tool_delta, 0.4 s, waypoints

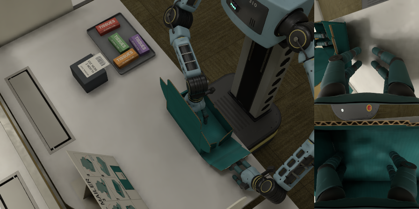R 124 1551 822, 0 100 0, 52 0 -85, 102, tips 18 -60 131, 19 59 132, -19 59 132, -19 -60 131. L 279 1536 564, -37 72 59, 38 70 -61, 22, tips 19 19 131, 19 -19 131, -19 -19 131, -19 19 131. Base. Camera 2316, -1 87 49, 100 2 0

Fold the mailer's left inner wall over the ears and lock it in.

R500498512501500500499t500500500i500500500m500500500r500501500 L498399520507499501499i500500500m500500500r500500500
